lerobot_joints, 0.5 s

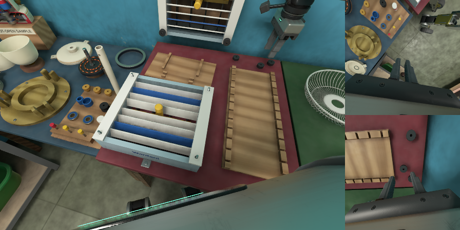R joints 97 51 -117 48 -71 78 -79, 528 -493 86, 0 1 -100, 95 -30 -1, 42. L joints 112 77 -84 115 -73 112 -49, 340 349 277, 0 0 -100, -100 0 0, 13. Torso joints 363. Base. Head -13 57. Camera 108 -16 442, 52 -12 -84, -23 -97 0
{"right_j1.pos": 97.1, "right_j2.pos": 51.1, "right_j3.pos": -117.3, "right_j4.pos": 47.6, "right_j5.pos": -71.2, "right_j6.pos": 77.5, "right_j7.pos": -79.0, "right_grip.pos": 38, "left_j1.pos": 112.2, "left_j2.pos": 77.2, "left_j3.pos": -84.2, "left_j4.pos": 114.7, "left_j5.pos": -73.3, "left_j6.pos": 112.4, "left_j7.pos": -49.0, "left_grip.pos": 12, "t1.pos": 362.8, "forward.pos": 0.0, "left.pos": 0.0, "turn_left.pos": 0.0, "pan.pos": -13.2, "tilt.pos": 57.4}

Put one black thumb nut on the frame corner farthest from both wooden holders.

{"right_j1.pos": 91.9, "right_j2.pos": 49.4, "right_j3.pos": -116.7, "right_j4.pos": 44.3, "right_j5.pos": -70.6, "right_j6.pos": 73.9, "right_j7.pos": -81.1, "right_grip.pos": 38, "left_j1.pos": 112.1, "left_j2.pos": 77.2, "left_j3.pos": -84.3, "left_j4.pos": 114.7, "left_j5.pos": -73.3, "left_j6.pos": 112.4, "left_j7.pos": -49.0, "left_grip.pos": 12, "t1.pos": 362.8, "forward.pos": 0.0, "left.pos": -0.1, "turn_left.pos": 0.0, "pan.pos": -13.2, "tilt.pos": 57.4}
